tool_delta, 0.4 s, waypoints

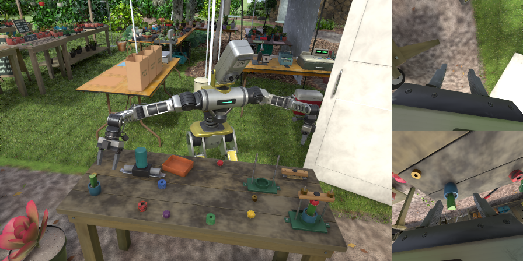R -390 719 948, -17 87 -47, 94 0 -33, 73. L 692 788 1337, 0 100 0, 55 0 83, 50. Base. Camera 1641, 2 48 88, 100 -3 0

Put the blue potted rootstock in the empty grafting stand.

R480478523 L501501500 B499500500
